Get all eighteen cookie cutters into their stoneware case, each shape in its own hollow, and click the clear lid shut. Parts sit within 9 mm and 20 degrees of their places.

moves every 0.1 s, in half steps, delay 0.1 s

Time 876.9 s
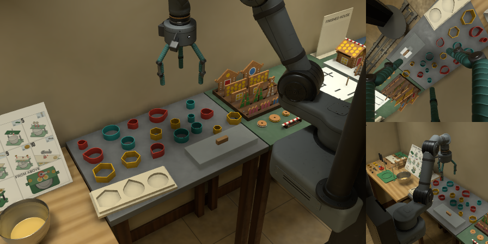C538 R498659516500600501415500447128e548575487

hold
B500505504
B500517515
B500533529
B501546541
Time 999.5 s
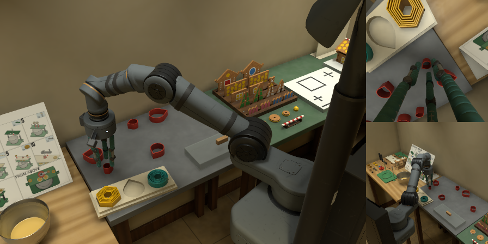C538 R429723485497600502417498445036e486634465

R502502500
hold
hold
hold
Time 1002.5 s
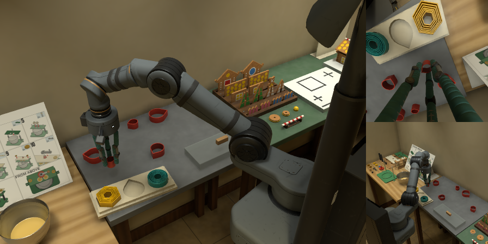C538 R437717479499600501442500418029e492624461

R544494459500430498500
R542496458500430498500
R542498458498430498500
R544500459498432500500
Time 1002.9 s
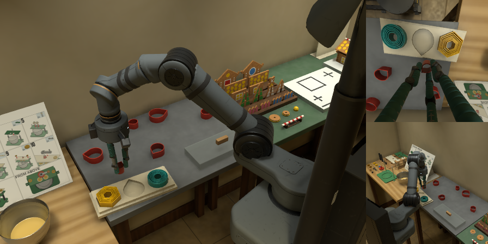C538 R445716471499600501484501401029e498618458

R542504460498434500500
R537508463500440500500
R529512472500454498500
R518514482500470498500
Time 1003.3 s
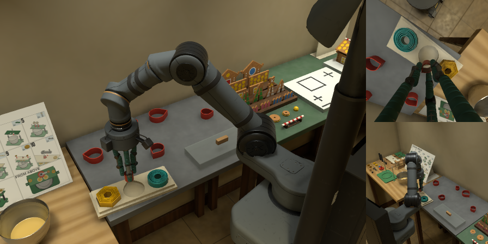C538 R454717462499600500533501406029e505613455

R510510492498486498500
R502504498498496500500
hold
hold
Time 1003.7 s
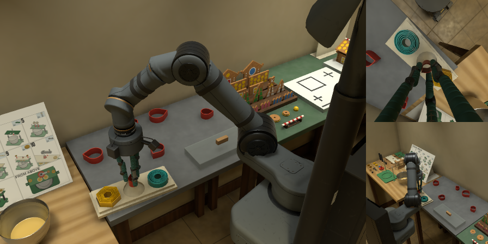C538 R457719460500600500546500411029e506612454

R500508500
R500516502
R500524502
R500526502500498500500
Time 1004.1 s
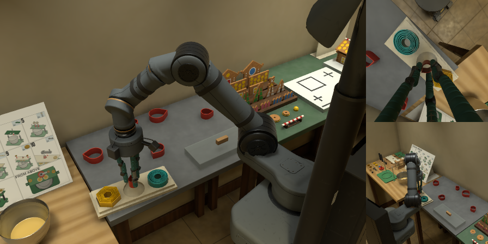C538 R457721460500600500546500411029e504614455

R500526500
R500524500
R500518500e497510503
R500512500500500500510e501510504
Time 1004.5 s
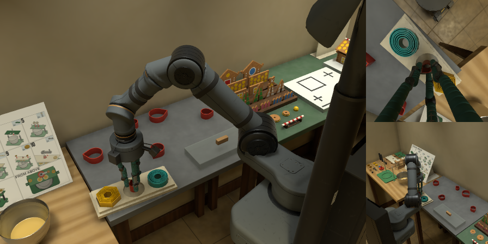C538 R457726460500600500547500412029e502615455

R500504500500500500509
hold
R498500500
hold
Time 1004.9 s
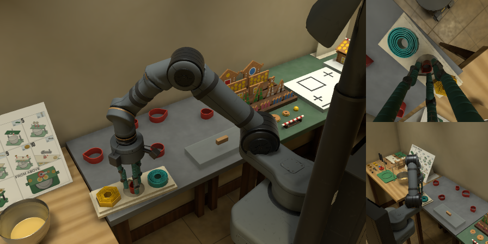C538 R457727460500600500547500412038e502617455

R500492500
R500482500
R500474500
R499470504500502502500
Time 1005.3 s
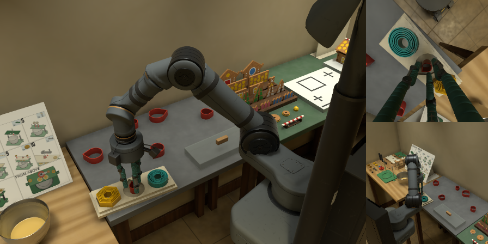C538 R456726460500600500547500412038e503616455

R496472528502508502500
R493478560503514503503
R488486592505520505503
R487492614507526508500
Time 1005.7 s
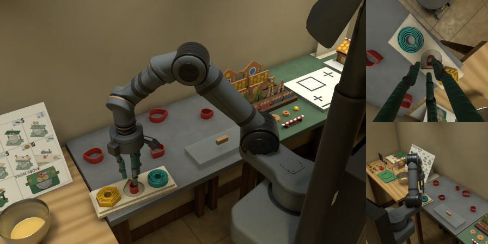C538 R455719468498600502540502408041e506614460

R487494624507528508500
R484496626506528510500
R485498624506528510500
R484500626508528510504
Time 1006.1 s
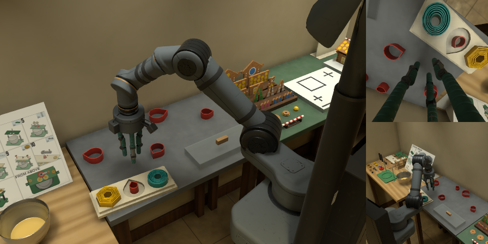C538 R453718491494600506523507403041e506617469

R483500623508528512500
R483502623506528511504
R483504623506528511500
R482508625505528513500
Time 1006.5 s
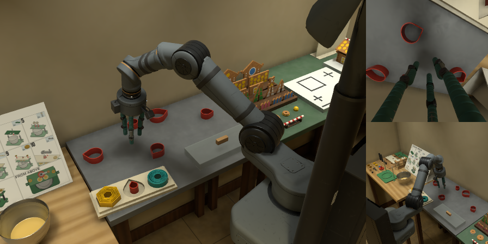C538 R450718518489599511501512401046e506625482

R483510621505526513500
R485512613506524511500
R485514587504518509500
R487516557503512507500
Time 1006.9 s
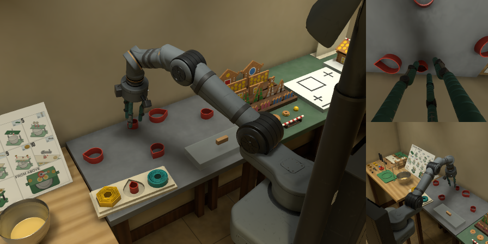C538 R447721547483597517478513403046e503643496

R492510527503506505500
hold
R498498502
hold
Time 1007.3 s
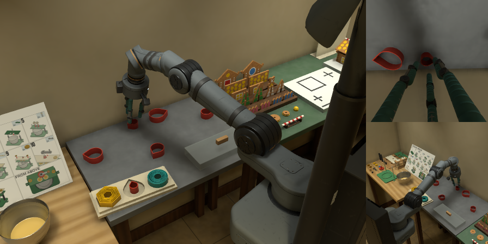C538 R446723552482596519474514404046e502647497

hold
R498502500500498500500
R500504498502494498500
R500506498502492498500
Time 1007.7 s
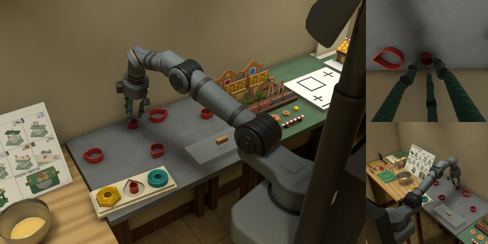C538 R446723552481596519475514404046e502647497

R500508498500492498500
R502514500500494498500
R502518500
R500522498
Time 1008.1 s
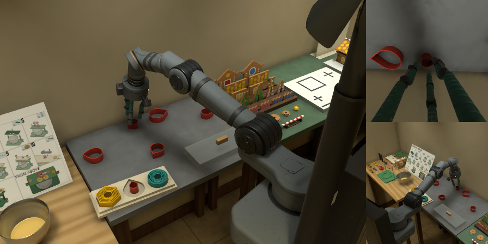C538 R446725552482596519481515403046e502647497

R500524500
R500522500
R500516500
R500506500
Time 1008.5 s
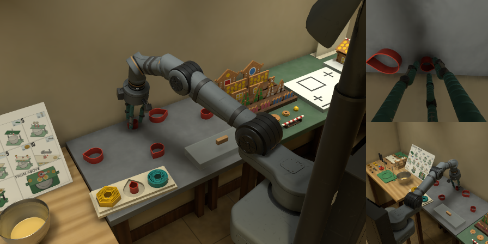C538 R446729551482596519481515403046e502649498

hold
R500500500
R500500500500500500489
hold
hold
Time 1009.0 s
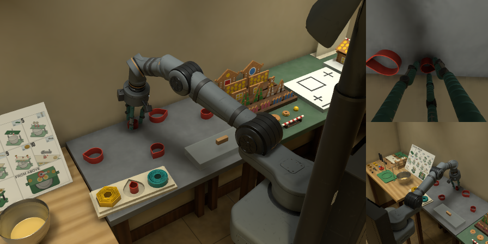C538 R446730551482596519481515403044e502649498

hold
hold
hold
R500498500
R500488500
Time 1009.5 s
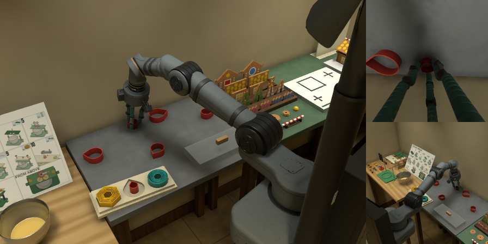C538 R446730551482596519481515403038e502649498

R500474500
R500460500
R501454496500502500500
R503462476500512500500
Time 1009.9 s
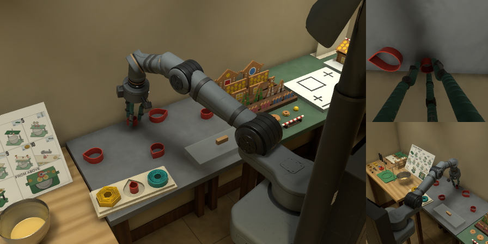C538 R446724551482596519480516403038e503645497

R506474454500522500500
R508482436500532500500
R510488426498536498500
R509492422498538498500
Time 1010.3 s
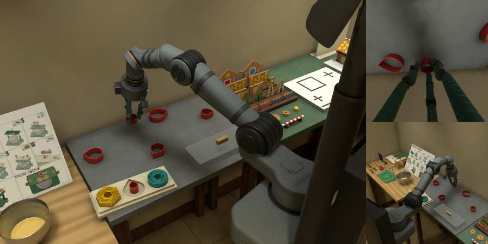C538 R447719543484596522466516407038e504634491

R509494422498538498500
R509494422498538498500
R511496423498538498500e497476456
R509496424498538498500e495478456
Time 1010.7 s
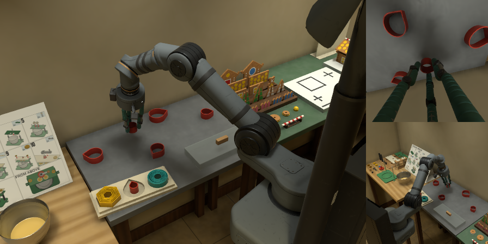C538 R449717527491596525442515420038e502624479

R510498426498540500500e492480455
R509498422498540500500
R509498422500538498500
R509498422500538498500
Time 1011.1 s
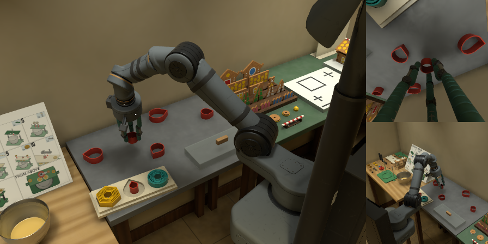C538 R451716510498597526422515440038e501620470

R509498424500538500500
R509500422498538500500
R509500422498538498500
R509502422498538498500
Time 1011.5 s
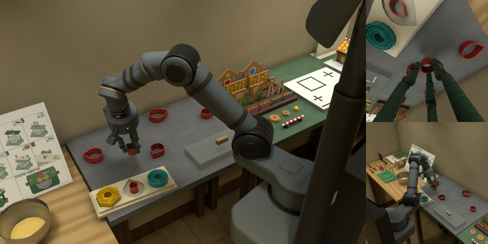C538 R452716493505596526408515464038e499617460

R509502422500538498500
R509502422500538500500
R507502424500538500500
R508506426498536500500
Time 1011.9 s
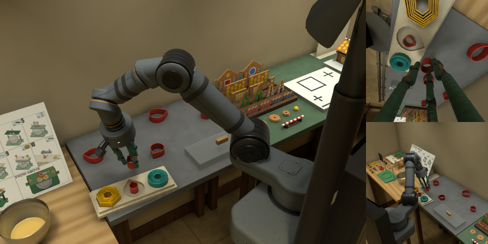C538 R454716474513596523401515495038e495616449

R507508430498534500500
R506510446500528500500
R504512462500518500500
R502510482500510500500
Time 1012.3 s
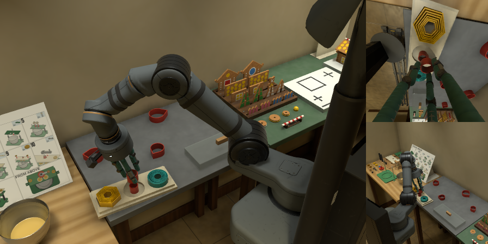C538 R456718462518597519402515516038e493617444

hold
R500500500498500500500
hold
hold
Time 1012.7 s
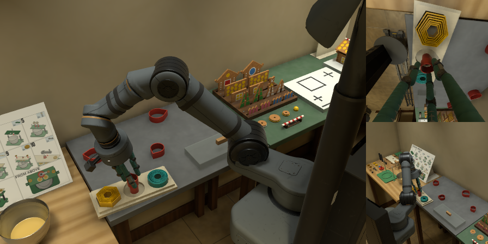C538 R456719460519597518403515520038e492617444

R500504500
R500508500
R500514500
R500516500
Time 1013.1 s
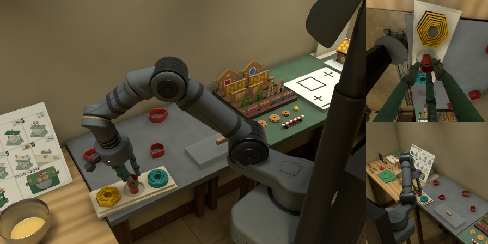C538 R456720460519597518403515520038e492617444

R500520500
R500524500
R500524500
R500520500
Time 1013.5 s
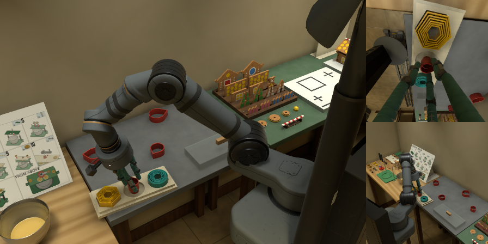C538 R456725460519597518403515520038e490620444

R500514500
R500508500500502500510
R500504500500502500508
hold
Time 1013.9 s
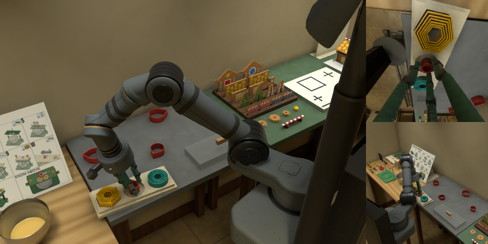C538 R456727459519597518403515521040e489621444

hold
R500498500
R500490500
R500482500
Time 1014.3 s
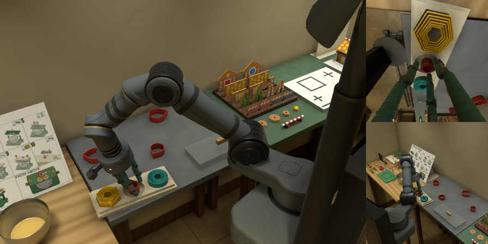C538 R456727459519597518403515521046e489621444

R500474500
R501472504
R513474523500498502500
R530482550498496502500
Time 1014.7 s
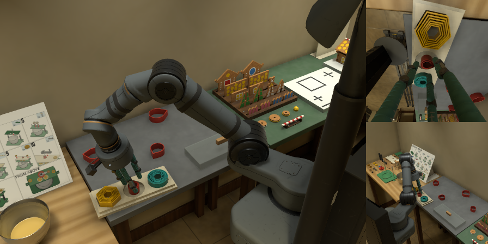C538 R456722460519597518403515521047e491618444

R546486578495494503500
R555490594493492503503
R561494602493492505500
R561496602493492505500
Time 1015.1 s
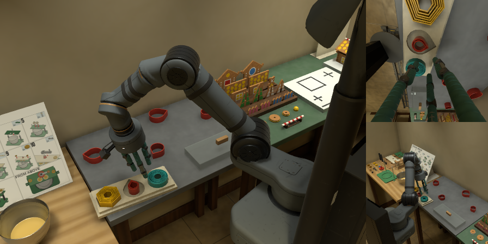C538 R465719475516597516402513516047e500613454

R561498602493492503500
R561498604495492503500
R561500604495494503500
R561500602495494505500
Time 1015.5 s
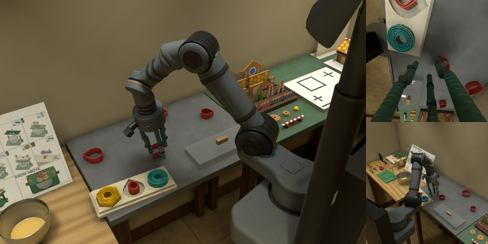C538 R478719497512599512401511509050e512611468

R561500604495492505500
R561502604495492505503
R561504602495492503500
R559502601495492505500
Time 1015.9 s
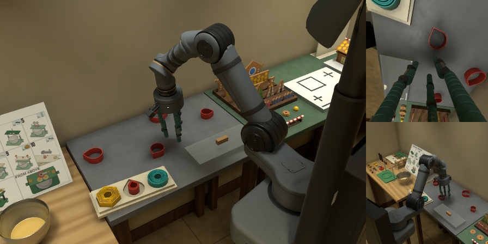C538 R492719519508599508400508503050e523612483

R559502603495492505500
R561504604497492505500
R561508604497490505500
R561508602497490505500
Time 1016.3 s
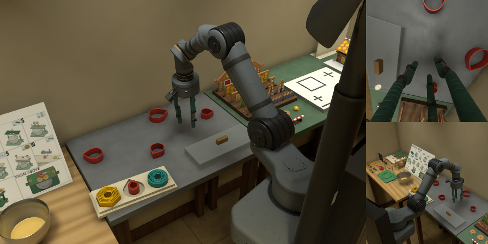C538 R507720544504600503400504496053e535620501

R558510599497492505500
R553512594497494505500
R541514573499494504500
R528514549500496502500
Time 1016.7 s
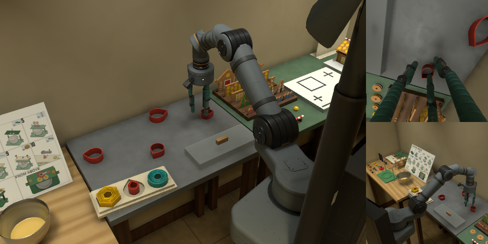C538 R519722564501600500400501491053e542632514

R511506523
R502502509
hold
hold
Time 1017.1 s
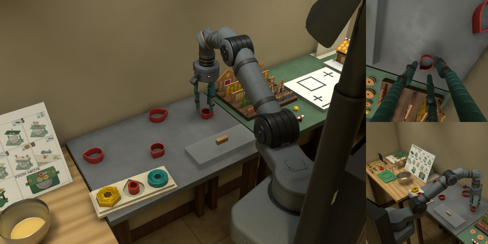C538 R522724569500600499401500489053e543635516

hold
hold
R501504496
R503510495
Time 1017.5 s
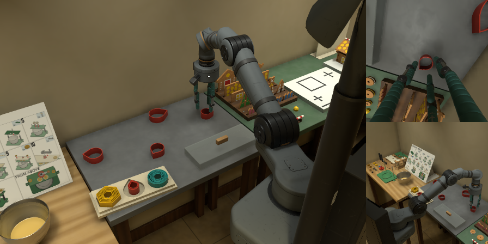C538 R522724569500600500401500489053e543635516

R503514497
R500516498
R500520498
R500522500
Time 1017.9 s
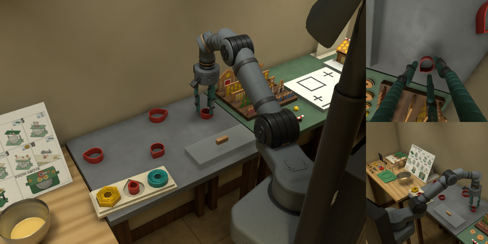C538 R522727568500600500401500489053e543635516

R500518500
R500512500
R500506500
hold
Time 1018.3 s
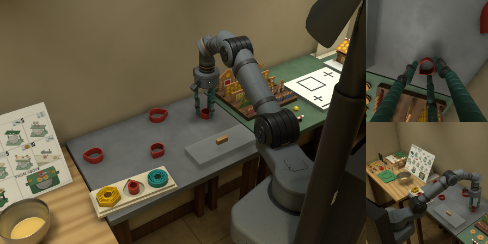C538 R522730568500600500401500489053e543636517

hold
R500500500502500500489
hold
hold
hold
